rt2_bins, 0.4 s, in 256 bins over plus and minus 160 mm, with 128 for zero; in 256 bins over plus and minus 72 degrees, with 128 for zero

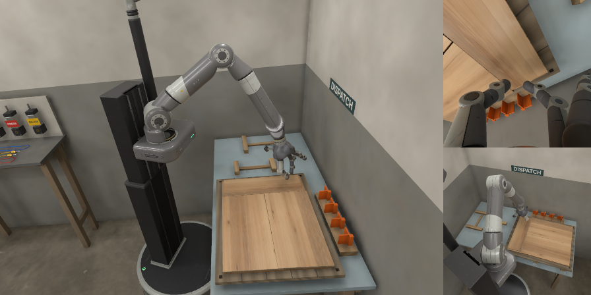R 628 190 140, 27 -5 -96, 32 95 4, 25, tips 0 -25 176, 30 123 159, 0 22 178, -30 124 157. Base. Camera 772 -969 1041, -33 78 -53, 94 34 -9

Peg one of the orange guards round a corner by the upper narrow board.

0 198 107 136 128 118 169 215 128 128 128 128 128 128 128 128 128 128 128 128 128 128 128
